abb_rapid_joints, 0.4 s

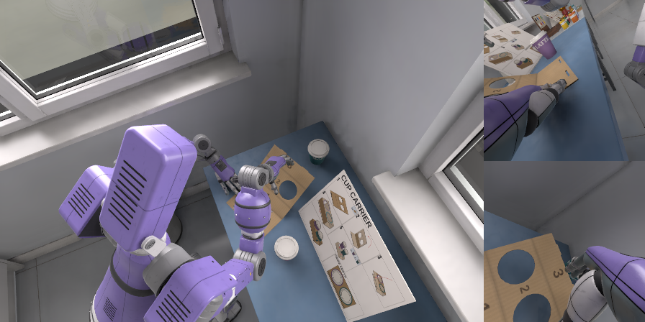R joints 54 -1 -29 111 -9 -98 -5, 532 -49 163, 14 -32 -93, 91 40 0, 96, tips 15 -13 123, 21 106 124, 4 107 126, -12 107 122. L joints 49 41 -38 85 -91 68 99, 427 159 -25, 2 -12 -99, 5 99 -12, 30, tips 55 -104 74, 27 -144 97, 4 -155 100, -18 -145 97. Torso joints 416. Base. Camera 164 -386 1276, 26 39 -88, 68 -72 -12
T_ROB_R: MoveAbsJ [53.8,-1.0,-28.5,110.9,-8.9,-98.2,-5.0], vmax, fine, tool0;
T_ROB_R: g_MoveTo 96.0;
T_ROB_R: Set_thumb [14.9,-12.6,122.8];
T_ROB_R: Set_index [21.1,105.9,124.1];
T_ROB_R: Set_middle [4.2,106.5,125.5];
T_ROB_R: Set_ring [-12.1,106.9,122.0];
T_ROB_L: MoveAbsJ [48.9,41.1,-38.2,85.4,-90.8,68.2,99.2], vmax, fine, tool0;
T_ROB_L: g_MoveTo 30.5;
T_ROB_L: Set_thumb [55.0,-104.0,74.3];
T_ROB_L: Set_index [26.6,-143.9,96.7];
T_ROB_L: Set_middle [4.3,-154.9,100.0];
T_ROB_L: Set_ring [-17.7,-145.4,97.0];
Set_torso [416.4];
Set_base [0.0,0.0,0.0];

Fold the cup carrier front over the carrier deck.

T_ROB_R: MoveAbsJ [70.8,1.1,-24.3,89.1,10.2,-106.7,15.3], vmax, fine, tool0;
T_ROB_R: Set_index [20.6,105.6,124.4];
T_ROB_R: Set_middle [4.2,106.6,125.5];
T_ROB_R: Set_ring [-12.1,107.0,121.9];
T_ROB_L: MoveAbsJ [50.1,40.8,-40.7,85.7,-95.8,68.3,103.2], vmax, fine, tool0;
T_ROB_L: g_MoveTo 15.4;
T_ROB_L: Set_thumb [55.1,-103.9,74.4];
T_ROB_L: Set_index [26.8,-141.9,98.3];
T_ROB_L: Set_middle [3.3,-125.0,124.0];
T_ROB_L: Set_ring [-17.7,-145.4,96.0];
Set_torso [415.4];
Set_base [-0.3,-0.1,0.0];
